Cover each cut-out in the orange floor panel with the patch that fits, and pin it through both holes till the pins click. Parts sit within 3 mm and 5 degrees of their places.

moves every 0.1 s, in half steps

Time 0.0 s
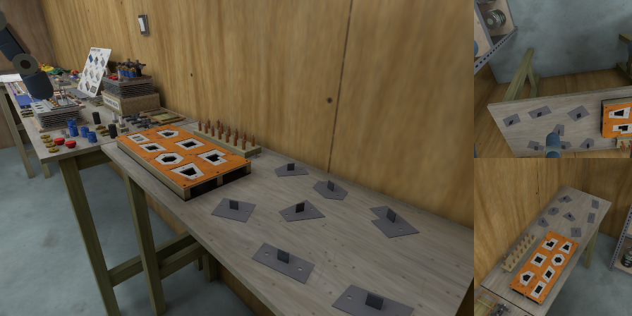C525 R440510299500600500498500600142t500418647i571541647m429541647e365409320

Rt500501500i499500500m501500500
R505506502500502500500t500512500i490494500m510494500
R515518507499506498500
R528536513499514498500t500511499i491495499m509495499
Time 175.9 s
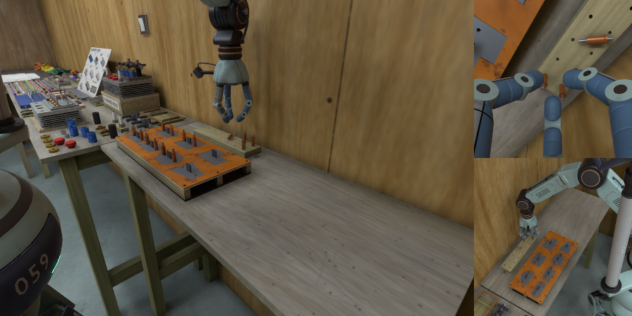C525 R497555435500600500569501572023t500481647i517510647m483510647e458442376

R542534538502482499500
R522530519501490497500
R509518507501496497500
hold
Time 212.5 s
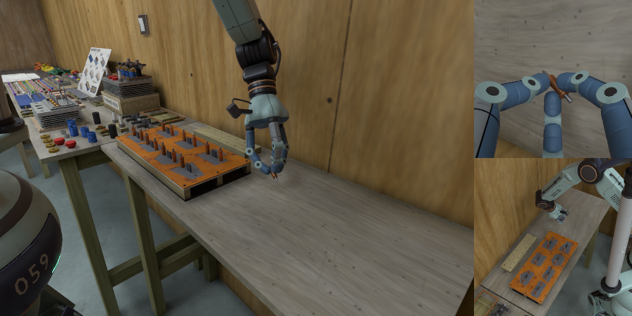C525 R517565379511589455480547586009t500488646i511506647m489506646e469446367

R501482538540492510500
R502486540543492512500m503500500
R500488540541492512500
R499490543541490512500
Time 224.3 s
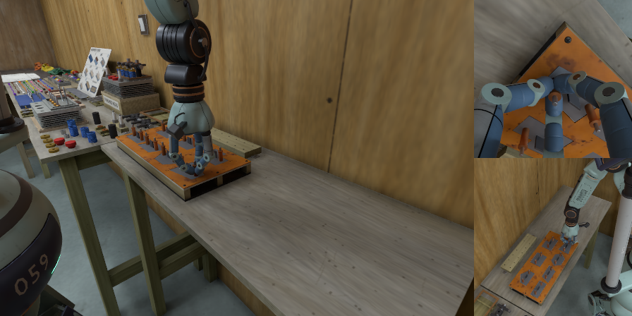C525 R476568383500600500422500562003t500493645i509504645m491506645e455425355

R498498501t500521487i474486480m527484479
Rt500522486i473486478m528483477
R500498500t500520488i475487482m525484481
Rt500516490i479490486m521487485
R500500500t500506497i492496496m508495496
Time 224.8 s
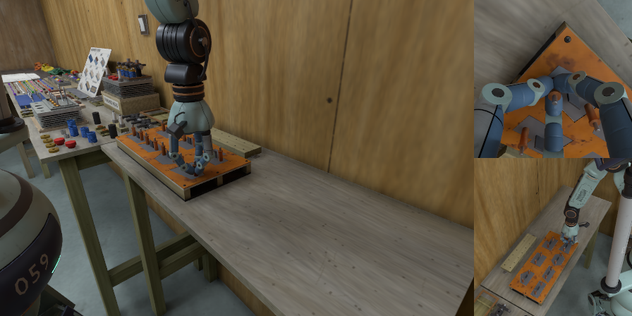C525 R476568383500600500422500562004t500492646i509504645m491506646e455425355

R500502500t500499500i501500500m499500500
Rt500497500i502501500m497501500
R500498500t500495500i504502500m496502500
R500484500t500491500i506505500m493504500
R502468499t500491500i507505500
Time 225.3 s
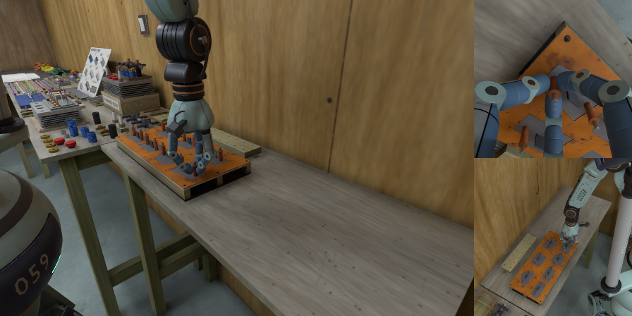C525 R476567383500600500422500562011t500488646i512505645m487508646e454424354

R504444494t500483501i515510501m485508501
R510424486t500480501i517511501m483509501
R522416473i514509501
R533418462t500491500
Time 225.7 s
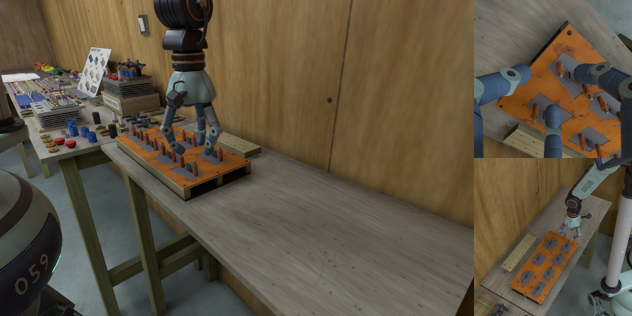C525 R478554381500600500422500562047t500468647i527515646m472516647e445416344

R539424455
R537434456
R530452465t500499500
R519470478
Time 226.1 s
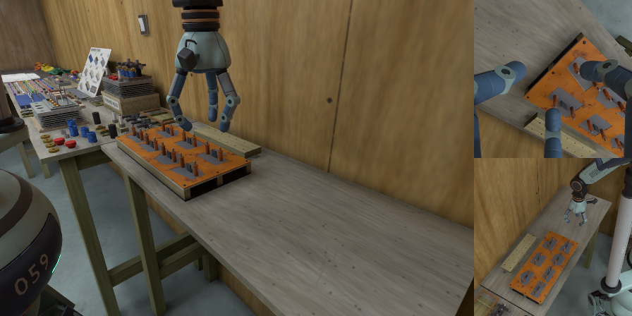C525 R486537371500600501422499562059t500463647i532519647m467519647e438411334

R511486489
hold
hold
hold
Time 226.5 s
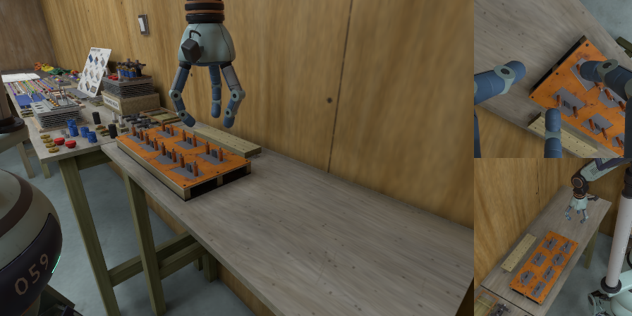C525 R487535369500600500422499562059t500462647i532519647m467519647e438411333

hold
hold
hold
hold
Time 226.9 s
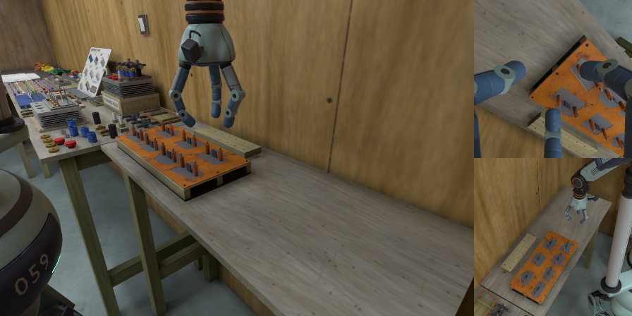C525 R487535370500600500422500562059t500462647i532519647m467519647e438411334

hold
hold
hold
hold
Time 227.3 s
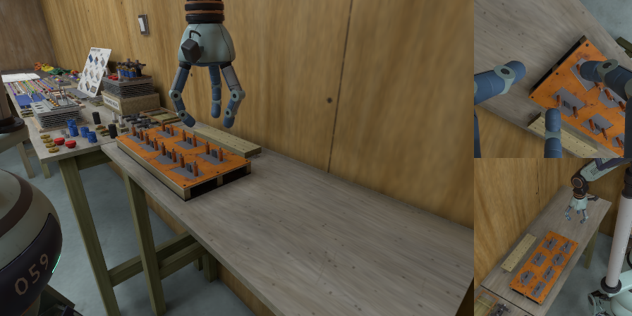C525 R487535370500600500422500562059t500462647i532519647m467519647e438411334

done
